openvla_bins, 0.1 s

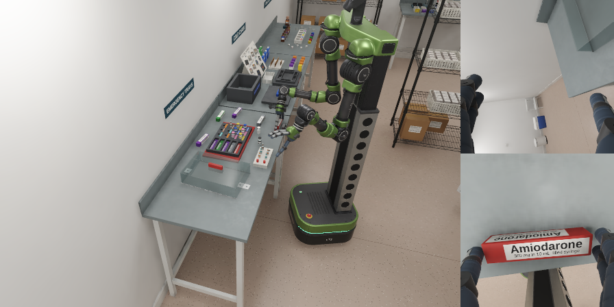R 358 -228 2471, 2 79 61, 38 -57 73, 126, tips 0 -76 145, 12 76 146, -12 76 146. L 237 -44 1767, -82 55 -16, 32 66 68, 126, tips 0 75 145, 12 -74 147, -12 -74 147. Base. Camera 1364, -2 -79 -61

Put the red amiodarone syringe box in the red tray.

128 128 128 128 128 128 249 128 129 128 128 127 128 128 128 128 128 128 128 128 128 128 255 128 128 128 128 128 128 128 128 128 128 128 128
